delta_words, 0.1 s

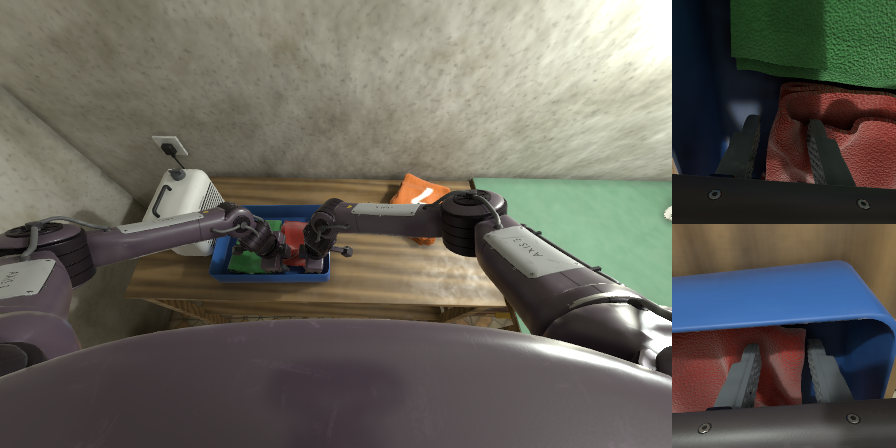R -80 763 294, -20 98 6, -2 6 -100, 38. L -160 763 295, 20 98 5, 1 -6 100, 38. Base. Head 0 60. Camera 779, 0 87 50, 100 0 0

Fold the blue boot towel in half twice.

R near 2 tipnear 1 open 8 L near 2 open 8 B500500500 E500500
